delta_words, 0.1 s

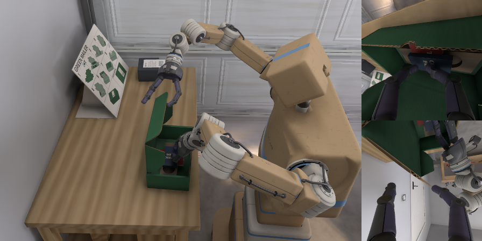R -60 722 897, -25 52 -82, 94 -8 -33, 80, tips 0 -67 150, 0 29 147. L -17 938 861, -38 81 44, -26 36 -90, 13, tips 0 15 146, 0 -15 147. Base. Camera 1825, 1 67 74, 100 -1 0

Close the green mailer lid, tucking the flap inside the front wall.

R left 22 up 24 away 1 tipaway 6 cw 2 tipleft 13 open 3t500495497i500499500 L down 4 near 1 tipaway 0 open 7t500507503i500500500 B500500500
